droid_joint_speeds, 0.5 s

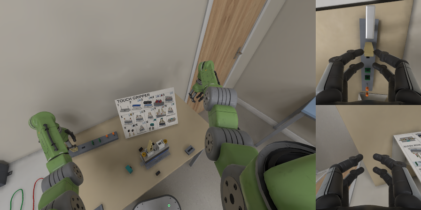R joints 21 59 27 3 146 107 35, 663 -420 202, 0 0 -100, -1 100 0, 22, tips 18 -19 146, 18 19 147, -18 19 146, -18 -19 146. L joints 28 25 19 62 49 -134 -146, 538 444 105, 0 0 -100, 97 23 0, 23, tips 19 20 145, 18 -19 145, -18 -18 145, -18 18 145. Torso joints 823. Base. Camera 113 -17 819, 66 -14 -74, -21 -98 0

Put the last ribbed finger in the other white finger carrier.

[0.00, 0.00, 0.00, 0.00, 0.00, 0.00, 0.00, 0.83, 0.000, 0.000, 0.000, 0.000, 0.000, 0.000, 0.000, 0.000, 0.000, 0.000, 0.000, 0.000, 0.00, 0.02, -0.09, -0.03, -0.11, 0.17, -0.11, 0.76, 0.000, 0.000, 0.000, 0.000, -0.001, 0.002, 0.000, 0.013, 0.001, 0.000, -0.013, 0.001, 0.000, 0.000, 0.000, 0.000]
